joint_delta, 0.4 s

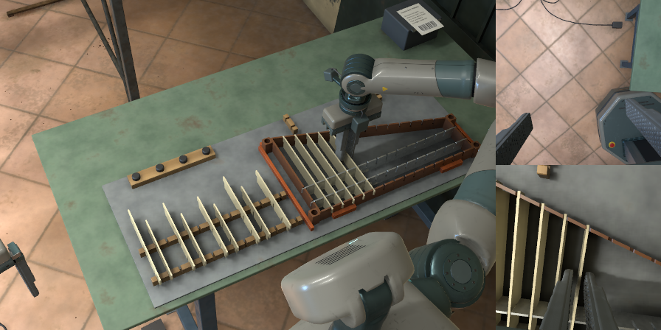R joints 117 73 -124 113 -86 79 49, 501 -468 35, 0 0 -100, -21 -98 0, 16. L joints 129 61 -109 112 -67 97 -131, 505 364 238, 0 0 -100, 0 -100 0, 128. Torso joints 630. Base. Camera -139 324 1257, 49 -38 -79, -61 -79 0

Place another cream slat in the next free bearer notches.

R528488525506530541515500 B500500500
